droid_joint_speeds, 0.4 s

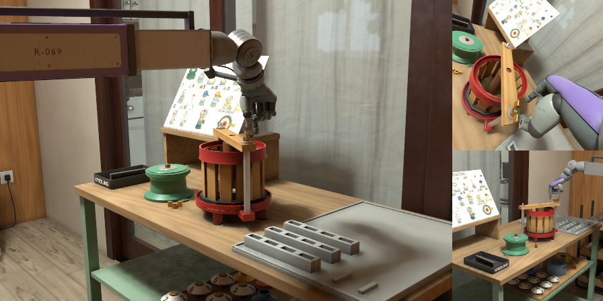R joints 4 90 146 25 -61 -45, 760 34 253, 0 0 -100, 83 56 0, 12, tips 13 28 120, 15 74 123, 6 36 87, -8 31 78, -18 32 70. Torso joints 696. Base. Camera -13 -948 456, 56 80 -20, 82 -58 -2

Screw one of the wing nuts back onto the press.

[-0.14, 0.00, 0.005, -0.07, 0.05, 0.14, 0.76, 0.005, -0.014, 0.003, 0.000, 0.000, 0.000, 0.000, 0.000, 0.000, 0.000, 0.000, 0.000, 0.000, 0.000, 0.000, 0.000, 0.000, 0.000, 0.000]
